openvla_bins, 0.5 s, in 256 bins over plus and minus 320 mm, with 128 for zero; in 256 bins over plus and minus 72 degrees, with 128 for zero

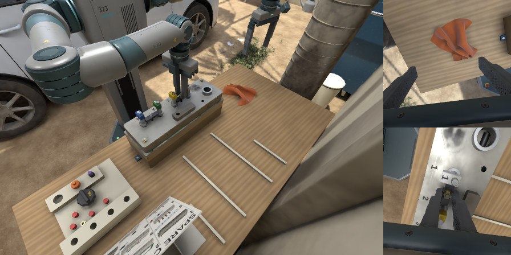R -44 -140 746, -2 61 79, 80 48 -35, 21. L 309 -383 860, -1 61 79, -83 43 -35, 128. Base. Camera 1482, 1 -61 -79

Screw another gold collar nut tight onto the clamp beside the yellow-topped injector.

128 128 128 130 65 47 42 128 128 128 128 128 128 254 128 128 128
